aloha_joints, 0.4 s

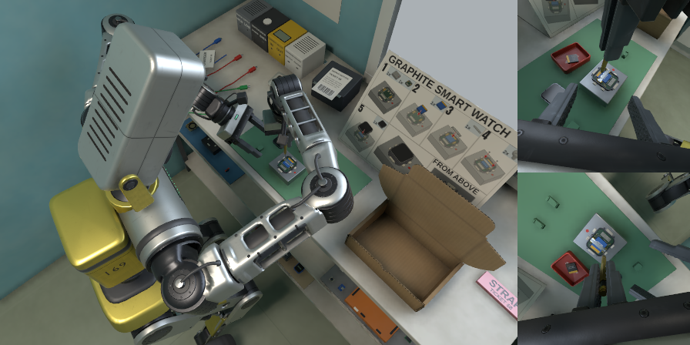R joints 103 5 -99 82 -75 84 11, 430 46 129, 0 0 -100, -90 43 0, 8. L joints 96 67 -113 138 -133 30 -140, 386 96 104, 47 -63 -61, -80 -60 0, 70. Torso joints 303. Base. Camera 90 -458 1017, 22 45 -86, 85 -52 -5
[1.676, 1.165, -1.976, 2.412, -2.325, 0.517, -2.445, 0.64, 1.805, 0.083, -1.731, 1.436, -1.316, 1.469, 0.196, 0.08, 0.303, 0.000, 0.000, 0.000]

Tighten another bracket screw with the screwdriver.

[1.676, 1.165, -1.977, 2.412, -2.325, 0.516, -2.446, 0.64, 1.759, 0.083, -1.675, 1.427, -1.372, 1.516, -0.626, 0.00, 0.303, 0.000, 0.000, 0.000]
